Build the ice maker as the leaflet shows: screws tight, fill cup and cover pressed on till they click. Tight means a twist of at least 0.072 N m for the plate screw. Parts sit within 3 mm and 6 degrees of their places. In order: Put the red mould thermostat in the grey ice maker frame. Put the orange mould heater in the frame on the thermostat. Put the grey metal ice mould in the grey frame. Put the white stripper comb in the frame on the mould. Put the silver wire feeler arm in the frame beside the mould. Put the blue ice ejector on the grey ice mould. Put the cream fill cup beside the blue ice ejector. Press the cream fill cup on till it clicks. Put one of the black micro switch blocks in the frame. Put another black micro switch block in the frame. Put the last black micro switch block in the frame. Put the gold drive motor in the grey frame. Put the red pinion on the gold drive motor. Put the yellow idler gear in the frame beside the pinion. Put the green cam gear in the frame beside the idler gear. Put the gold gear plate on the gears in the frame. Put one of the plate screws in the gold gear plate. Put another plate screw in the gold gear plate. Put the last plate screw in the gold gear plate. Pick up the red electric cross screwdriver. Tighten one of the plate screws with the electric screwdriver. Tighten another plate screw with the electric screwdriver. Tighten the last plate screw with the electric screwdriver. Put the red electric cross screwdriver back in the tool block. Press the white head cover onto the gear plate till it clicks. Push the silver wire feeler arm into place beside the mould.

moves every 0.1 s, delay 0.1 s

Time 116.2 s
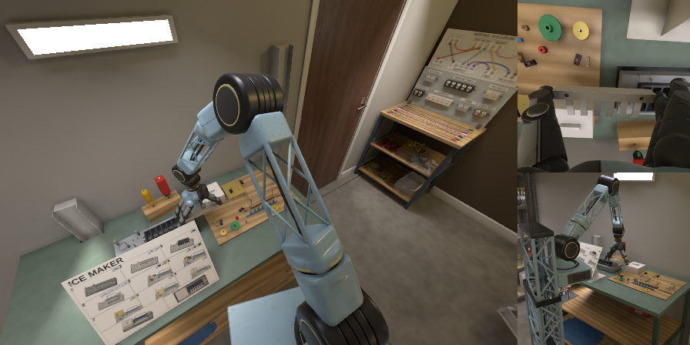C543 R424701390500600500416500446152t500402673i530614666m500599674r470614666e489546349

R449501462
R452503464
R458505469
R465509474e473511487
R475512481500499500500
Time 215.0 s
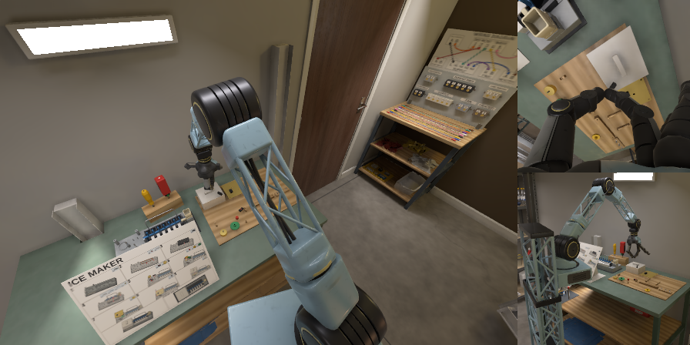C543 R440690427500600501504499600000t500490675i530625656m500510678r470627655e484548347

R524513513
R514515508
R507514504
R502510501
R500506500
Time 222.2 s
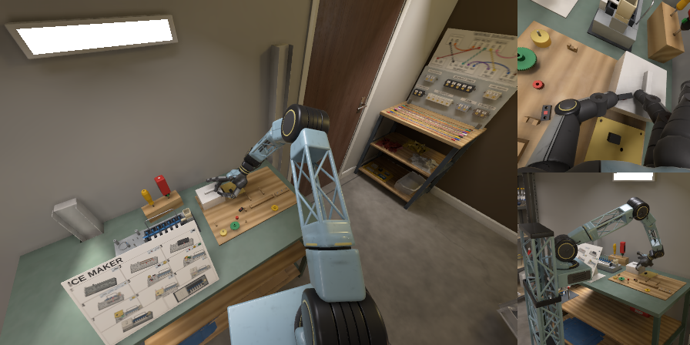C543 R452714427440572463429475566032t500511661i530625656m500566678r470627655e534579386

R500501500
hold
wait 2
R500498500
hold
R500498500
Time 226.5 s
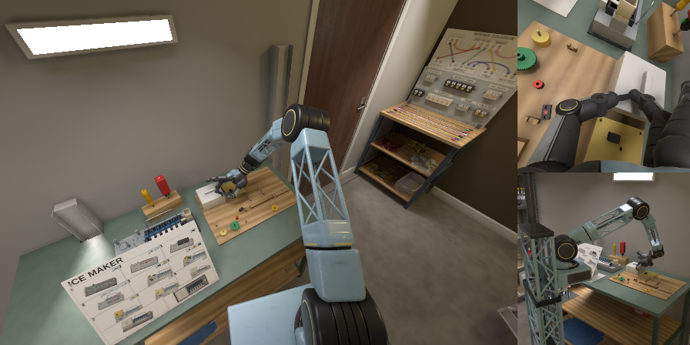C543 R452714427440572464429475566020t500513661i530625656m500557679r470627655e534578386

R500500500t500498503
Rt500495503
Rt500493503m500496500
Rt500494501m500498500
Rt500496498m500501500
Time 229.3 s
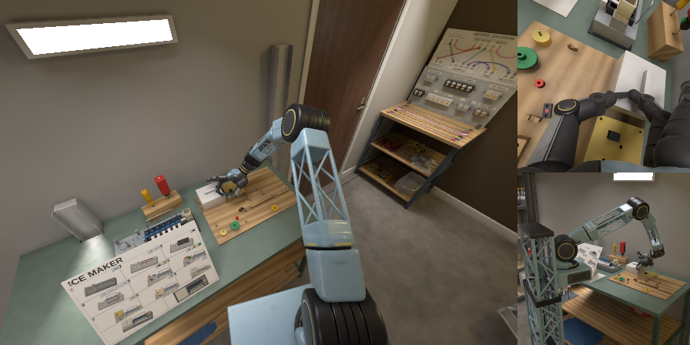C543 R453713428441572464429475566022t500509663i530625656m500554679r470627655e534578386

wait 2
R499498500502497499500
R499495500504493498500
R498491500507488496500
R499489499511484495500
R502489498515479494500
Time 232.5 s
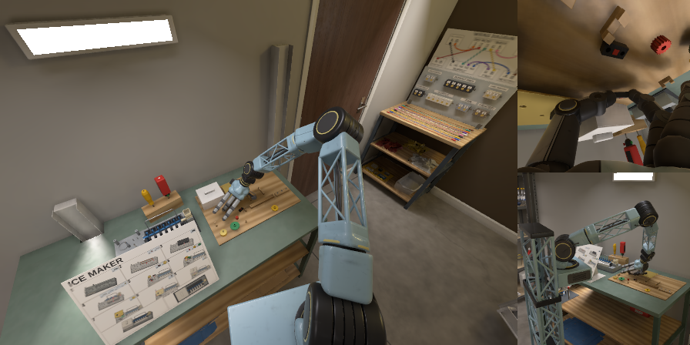C543 R457725425447585493468473409022t500509665i530625656m500554679r470627655e561583386

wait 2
R499501500
R499503500
R499505500501500499500
R500504500
R500503499
R500503500
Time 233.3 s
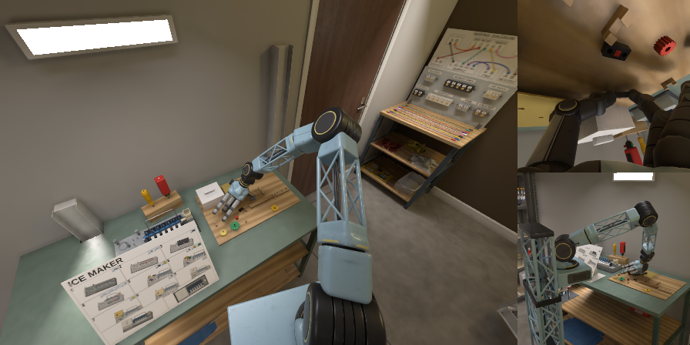C543 R457727425448585494468474409022t500509665i530625656m500554679r470627655e560584387

R500503500
R500502500
R500499500t500502496
Rt500502495
hold
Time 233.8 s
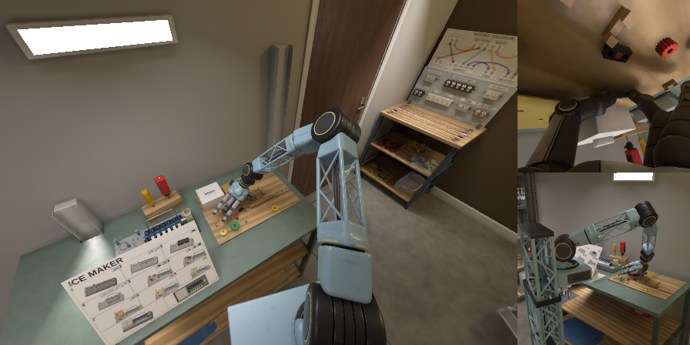C543 R457727425448585494468474409022t500509664i530625656m500554679r470627655e560584387

Rt500503495
Rt500503497
Rt500503500
hold
R501499500
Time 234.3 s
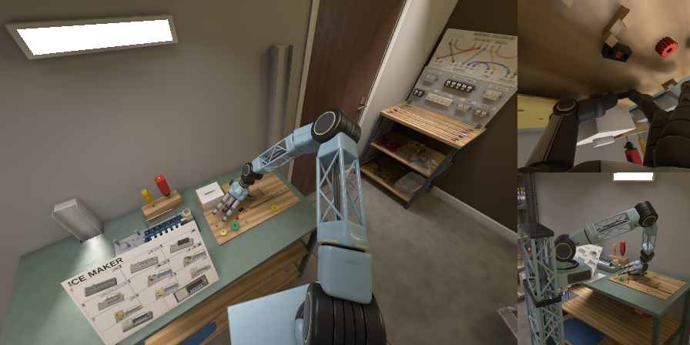C543 R457727425448585494468474409020t500510660i530625656m500554679r470627655e560584387

R501498500
hold
hold
hold
Rt500501499m500509499
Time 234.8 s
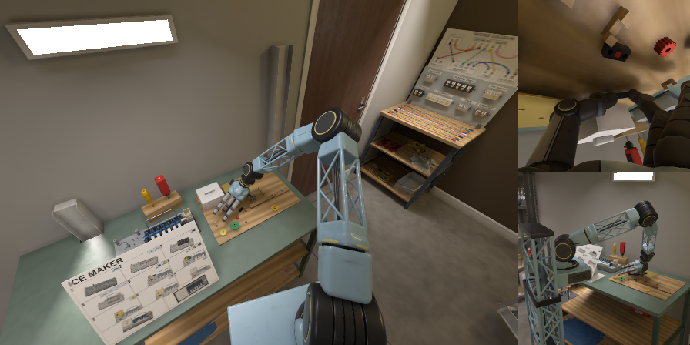C543 R457727425448585494468474409021t500510662i530625656m500554679r470627655e560584387

Rt500501500
Rm500509499
Rm500507499
Rt500500499m500504500
Rm500501500
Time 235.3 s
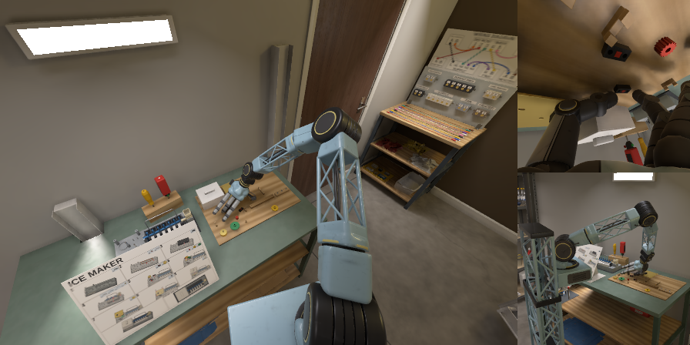C543 R457727425448585494468474409030t500511662i530625656m500565678r470627655e560584387

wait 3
R500494499500500498500
R499487499500501495500
R497475499501502490500e467461486
R496467499501502484500e451450479
R495462499502502480500e440446473
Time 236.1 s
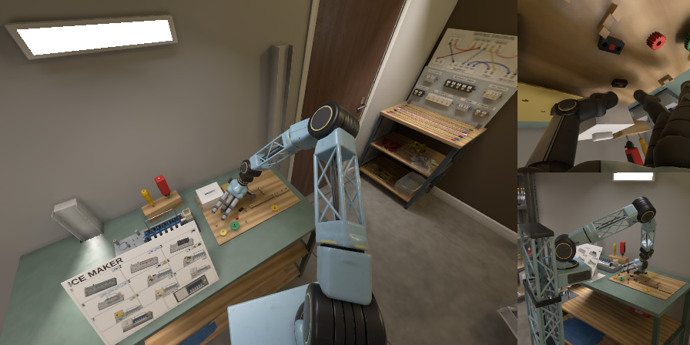C543 R457722425454588494465476409030t500511661i530625656m500565678r470627655e554576384

R492461497502503478500e436451471
R488468495502503479500e438463472
R485477493501503481500t500500499
R482490492501502484500
R481499491501502487500
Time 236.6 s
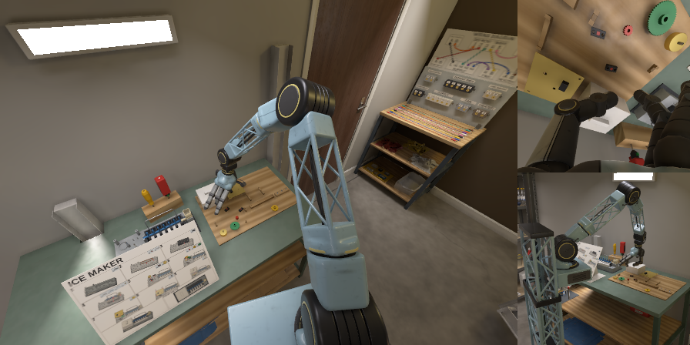C543 R453705423487599498455493411030t500511660i530625656m500565678r470627655e521554370

R486507493501501491500
R493510497501501494500
R499510500501501496500
R500507500t500501500
R500503499500500499500
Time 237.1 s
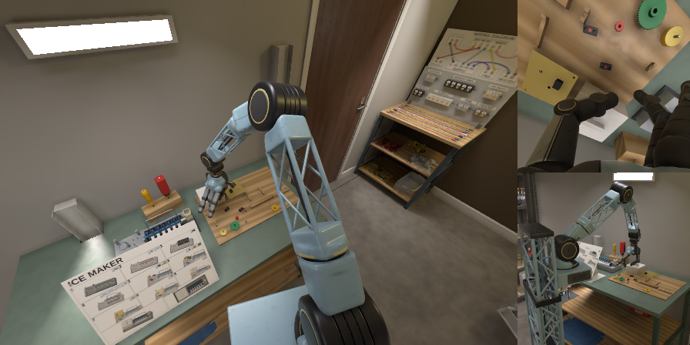C543 R448709421499600500453500412030t500512659i530625656m500565678r470627655e509556368

hold
hold
hold
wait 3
Rt500487510m500491501
hold
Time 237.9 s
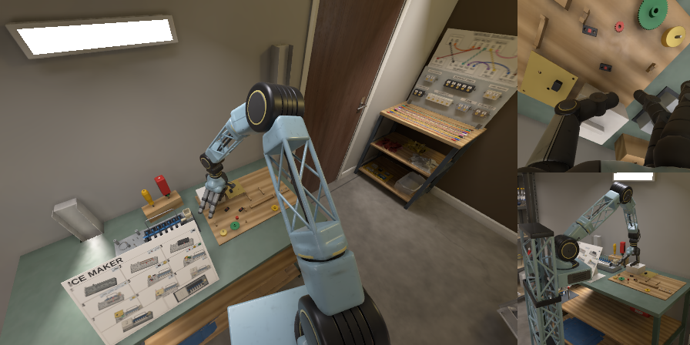C543 R448709421500600500453500412029t500512660i530625656m500565678r470627655e509556368

Rt500487509m500491500
Rt500488506m500492500
Rt500488505m500492500
Rt500488505
Rt500489504m500494501
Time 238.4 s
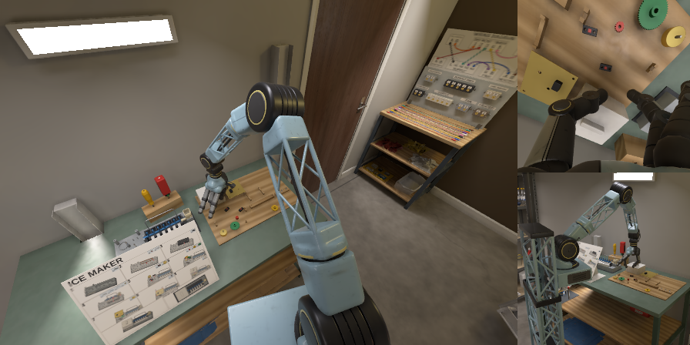C543 R448709421500600500453500412035t500493672i530625656m500551678r470627655e509556368

Rt500489503m500494501
Rt500491502m500494501
Rm500494500
Rm500494500
Rm500494500
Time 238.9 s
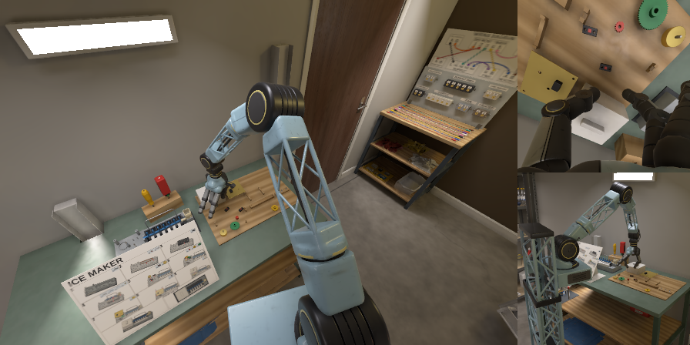C543 R448709421500600500453500412039t500481676i530625656m500543679r470627655e509556368

Rm500494500
R501497500t500499500m500494500
R502492499500501500500m500494500
R507491495500503500500m500494500
R513494490500504500500m500494500
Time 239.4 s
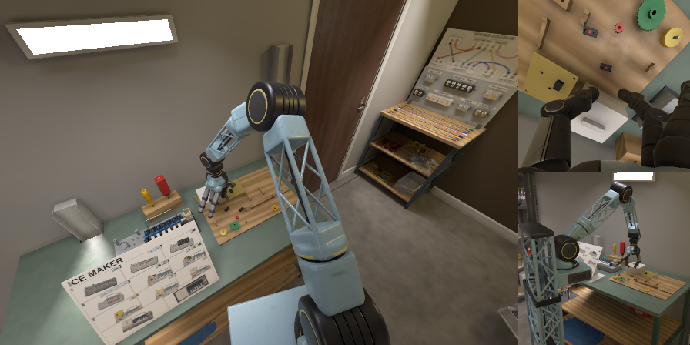C543 R449707420500600500452500412031t500480676i530625656m500534679r470627655e510554367

R516504488500505500500m500494500
R513515490500506500500m500494500
R508524493499506500500m500494500
R504525497499506500500m500494499
R502520499500504500500m500494499
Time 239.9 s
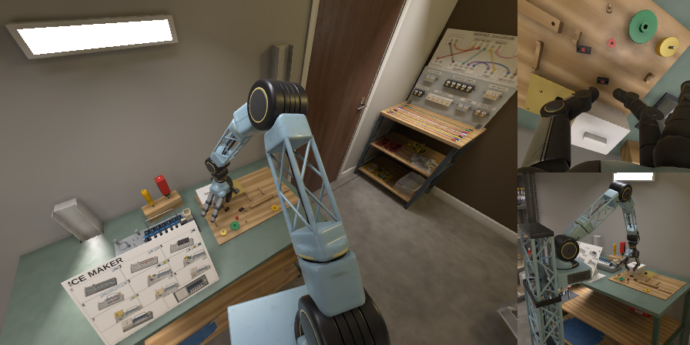C543 R455713416500600499444499417023t500479676i530625656m500526679r470627655e511554366

R501514500500503500500m500494499
R500510500m500495499
R500507500500501500500
R500503500m500498500
hold
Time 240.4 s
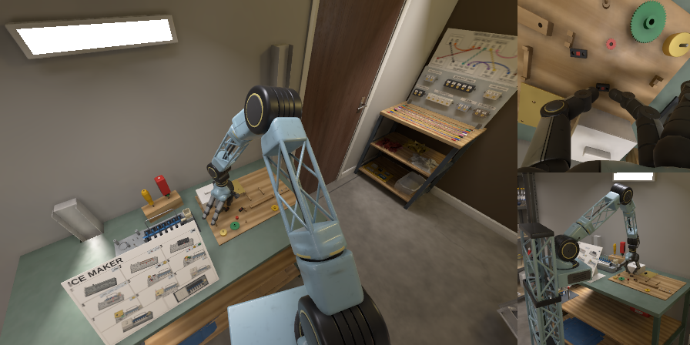C543 R455719416500600499441499419016t500479676i530625656m500519678r470627655e508558369

R500500500
hold
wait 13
R500504500500501500500
R499507500500502500500
R499507500
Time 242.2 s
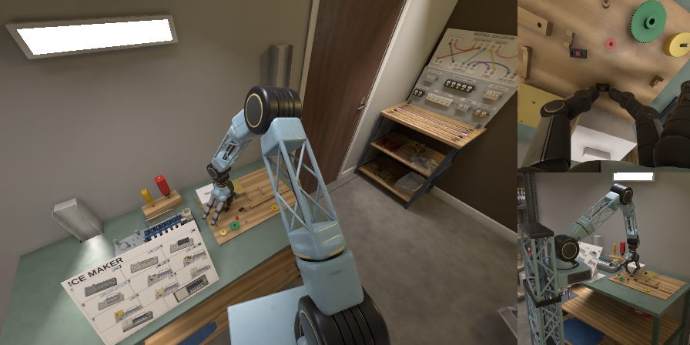C543 R455720416500600500441500420015t500480676i530625656m500518678r470627655e508559369

R500504500
R501502500
hold
hold
hold
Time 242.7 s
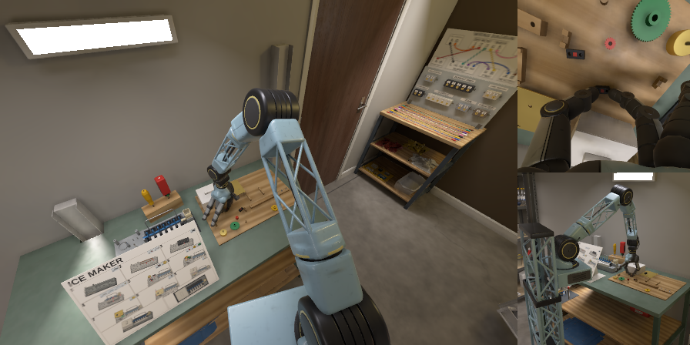C543 R455722416500600499440499420015t500480676i530625656m500518678r470627655e507560370

Rt500508500m500496501
hold
Rt500508499
Rt500506499m500494499
hold
Rt500505499m500493498
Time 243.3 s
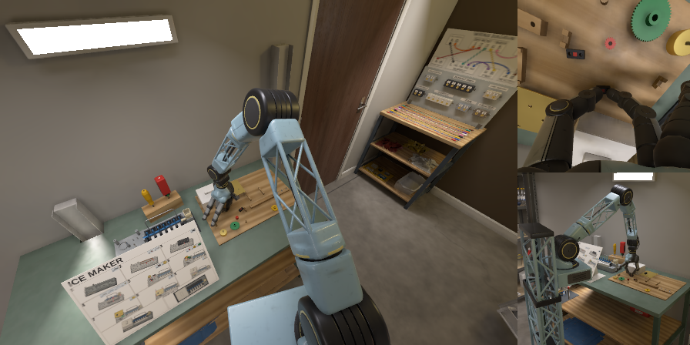C543 R455722416500600499440500420005t500487676i530625656m500515679r470627655e507560370

Rt500507498m500492498
Rt500509497m500492497
Rt500511496
Rt500512495
Rt500512494m500492497
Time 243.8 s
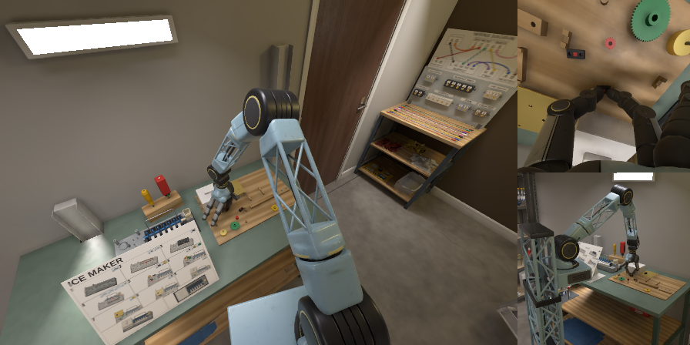C543 R455722416500600499440499420004t500488676i530625656m500516680r470627655e507560370

hold
hold
Rt500491501
Rt500491502
Rt500490502
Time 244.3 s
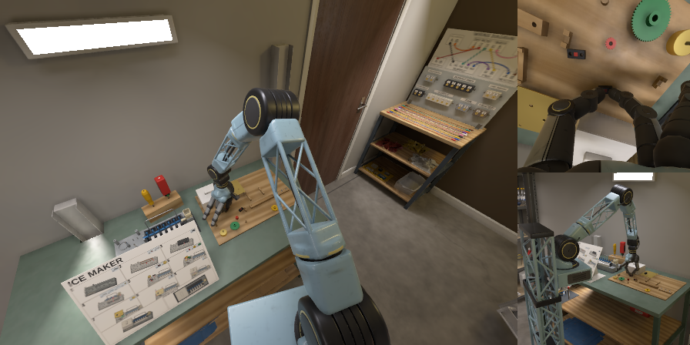C543 R455722416500600499440499420004t500490675i530625656m500518680r470627655e507560370

Rt500491502m500495498
Rt500496501m500497499
Rt500501500m500498499
Rt500507499
Rt500509499
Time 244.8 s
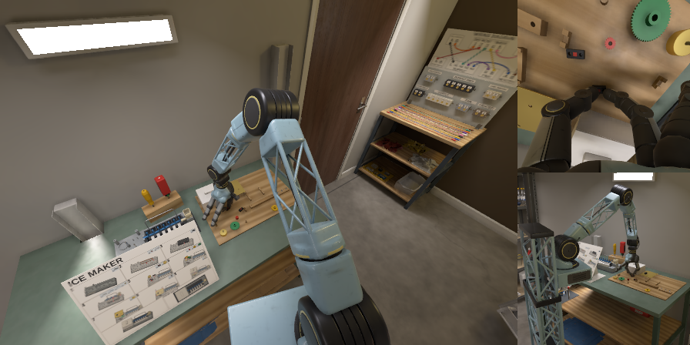C543 R455722416500600499440500420006t500479677i530625656m500508677r470627655e507560370

Rt500509498
Rt500503499
Rt500500499
Rt500499500
Rt500499500
R500500500499500501500
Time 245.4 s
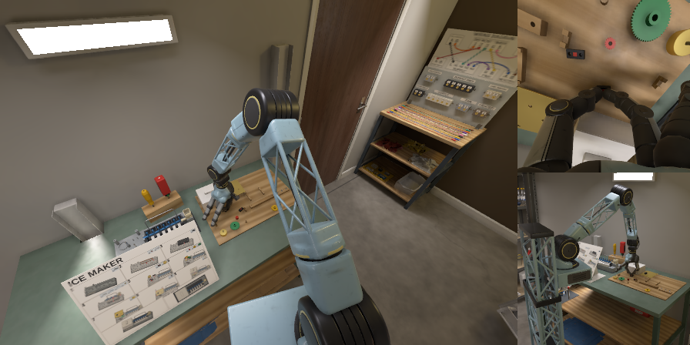C543 R455722416500600499440499420000t500486676i530625656m500508677r470627655e507560370

R501501501496500503500
R502501502495500504500
hold
hold
Rt500499501
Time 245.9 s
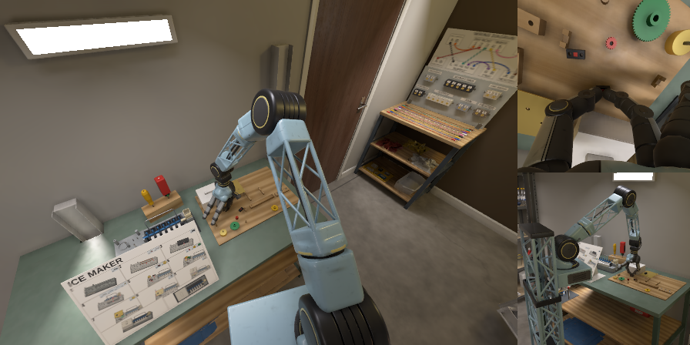C543 R455722416496600495440493420000t500486676i530625656m500508677r470627655e512562373

Rt500498501
hold
hold
Rt500503500m500503502
Rt500507499
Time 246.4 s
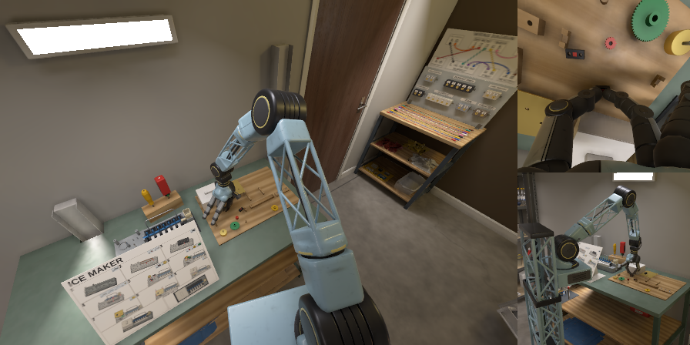C543 R455722416496600495440494420000t500485676i530625656m500508677r470627655e512562373

Rt500509498m500502501
Rt500511497m500502501
Rt500504498m500502501
Rt500500499
Rt500498500
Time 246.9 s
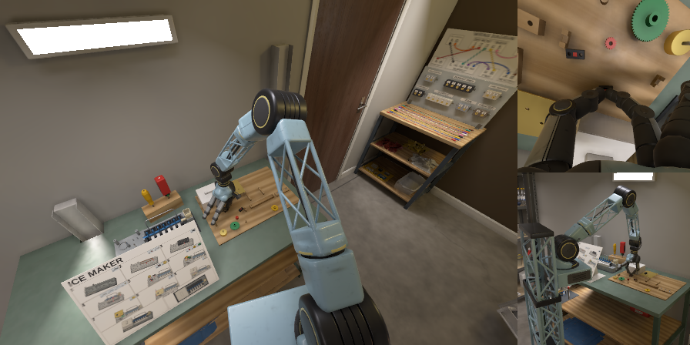C543 R455722416496600495440493420000t500492675i530625656m500512678r470627655e512562373

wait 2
R500499500m500501501
R500496499
R498494497501501499500m500501500
R496492495502502499500
R496494496502501499500
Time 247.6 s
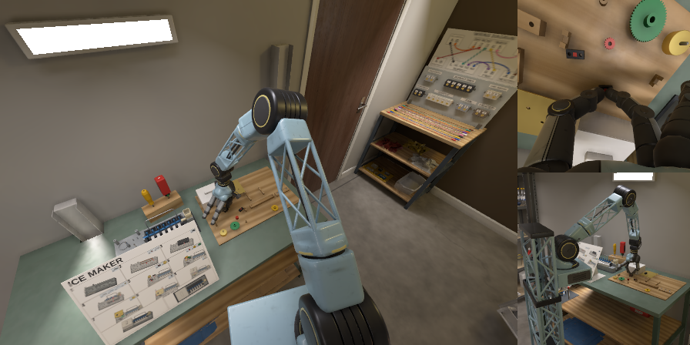C543 R455721416496600495439494421000t500490675i530625656m500512679r470627655e512561372

hold
hold
hold
hold
hold
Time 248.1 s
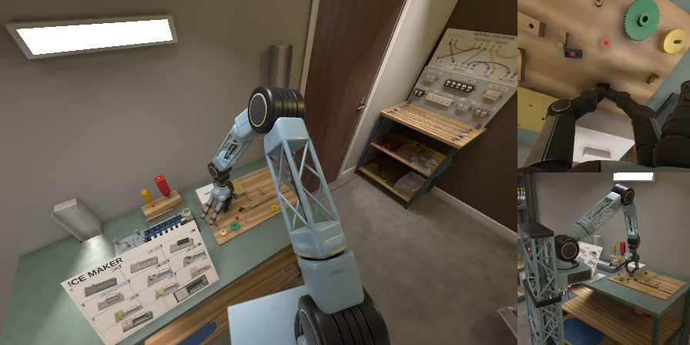C543 R454719415497600497439496421000t500490675i530625656m500513679r470627655e510559370

Rt500493500m500504499
hold
Rt500493500
Rt500493500m500504500
Rt500495501
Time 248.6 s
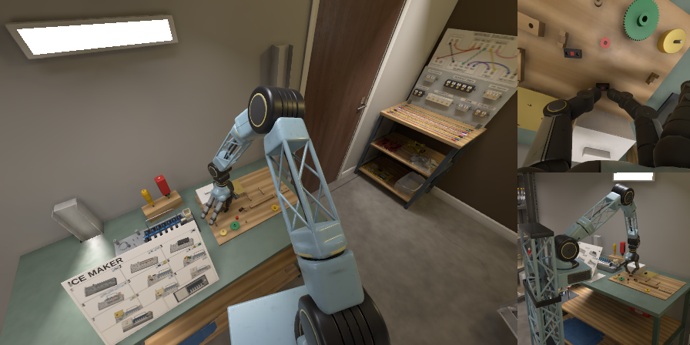C543 R454719415497600497439496421009t500483675i530625656m500516678r470627655e510559370

hold
hold
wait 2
R500495500
R500491499
R500494499
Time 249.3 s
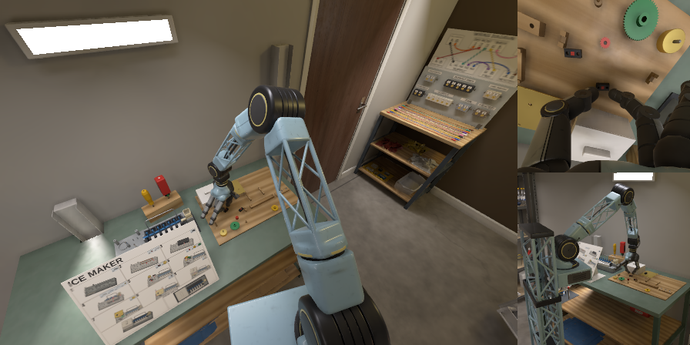C543 R454718415497600497439496421016t500479676i530625656m500519678r470627655e511558370

R500502500
R500507501
R500506500
hold
hold
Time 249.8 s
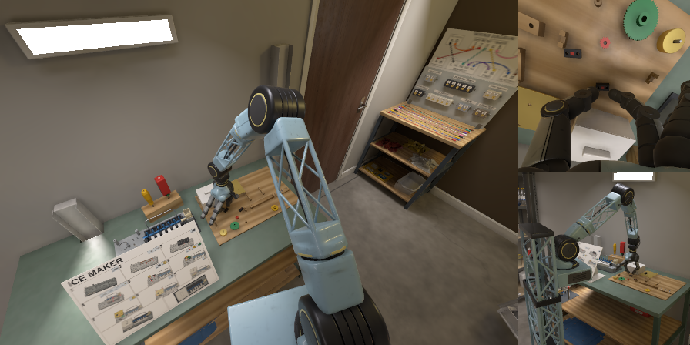C543 R454719415497600497439496421016t500479676i530625656m500519678r470627655e510559370

hold
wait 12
R500504500500499500500
R500508500500498500500
R500509500500498500500
R500505500
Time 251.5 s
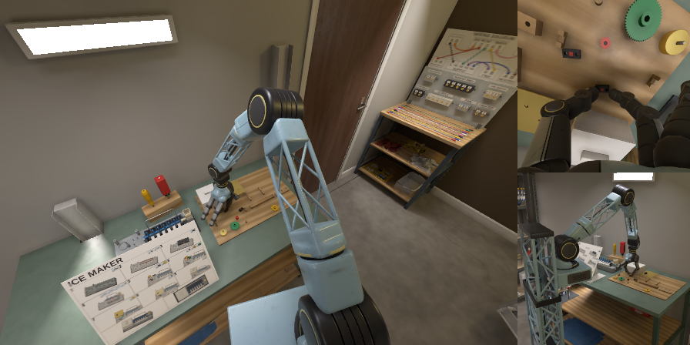C543 R454721414497600497440496420016t500479676i530625656m500519678r470627655e510560371

hold
R501500500
hold
hold
hold
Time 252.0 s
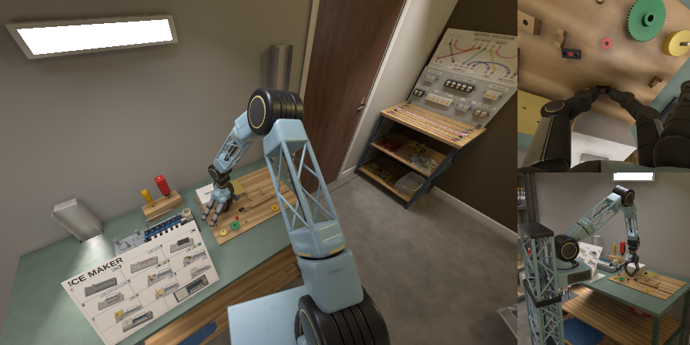C543 R454722415497600497440496420016t500479676i530625656m500519678r470627655e510561371

Rt500508499m500496501
hold
Rt500508499
Rt500506499m500495500
Rm500495499
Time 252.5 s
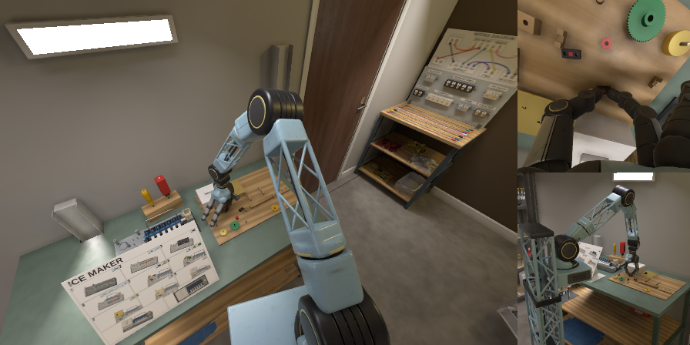C543 R454722415497600497440496420005t500487675i530625656m500515679r470627655e510561371

Rt500504500m500494499
Rt500506499m500493498
Rt500508498
Rt500510497m500492497
Rt500510495
Rt500511494
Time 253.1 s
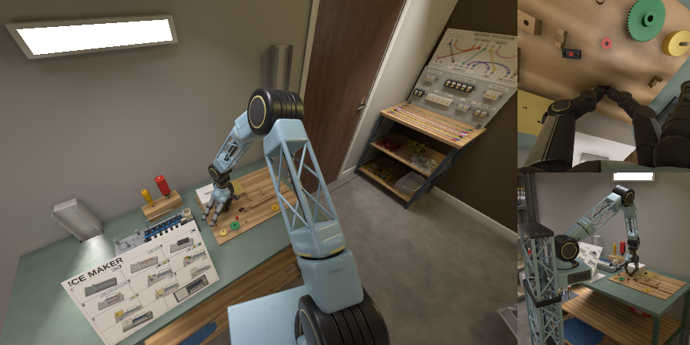C543 R454722415497600497440496420004t500488676i530625656m500516680r470627655e510561371

hold
hold
R499493500
R498484499
R495469497500503500500
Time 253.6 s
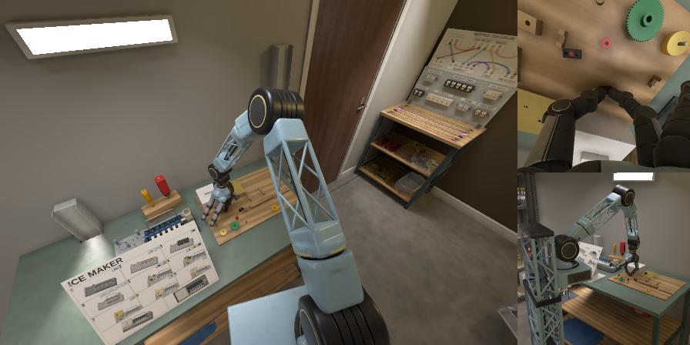C543 R454720415497600497440496420004t500491674i530625656m500518681r470627655e510560371

R491459492499507500500
R480452485499516500500
R470453477499524500500
R462461473500530500500
R462472472499534500500
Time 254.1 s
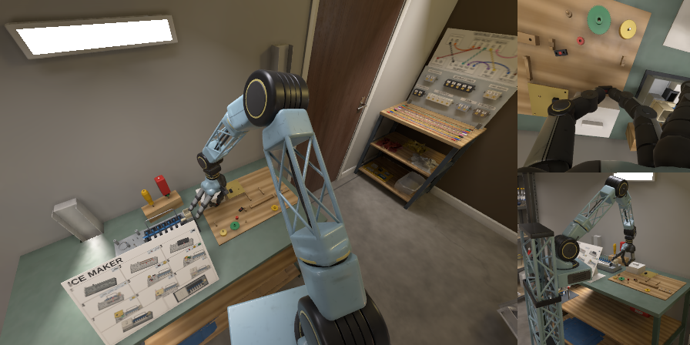C543 R444699408496600497422495438004t500491674i530625656m500519681r470627655e509547360

R464483474499535500500
R467488475499535500500
R468491476500535501500
R469493477500535501500
R470495478500535501500e468495471
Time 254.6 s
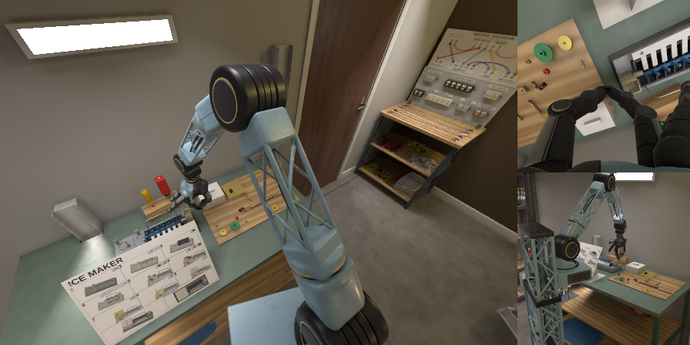C543 R427692395494600499400494495004t500491674i530625656m500519681r470627655e494540345

R471497478500535501500
R471498478500535500500
R472499479500535500500
R472499480501535500500
R472500479501535501500
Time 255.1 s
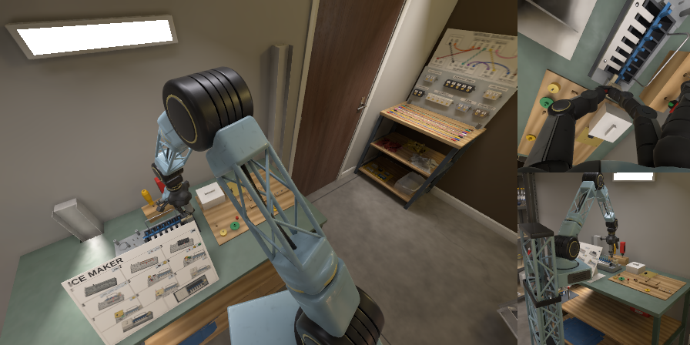C543 R412691384495600503416494554004t500491674i530625656m500519681r470627655e479538330

R472500478501534501500
R472500479500535501500
R472500479501535500500
R471500479501535500500
R471501478501535500500
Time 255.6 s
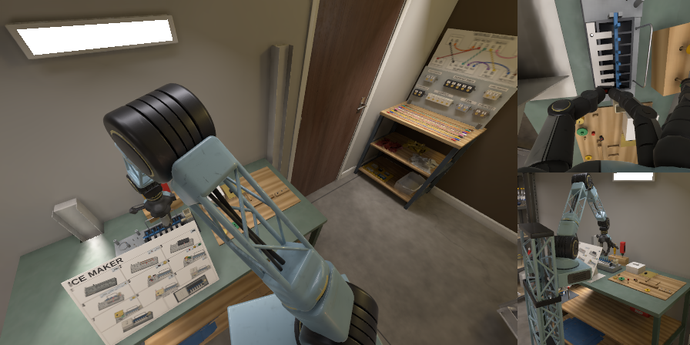C543 R398691374497600507463493593004t500491674i530625656m500519681r470627655e464541315

R471501479501535500500
R470501479501535500500
R469502477501535500500
R468504476501535500500
R467506476501535500500
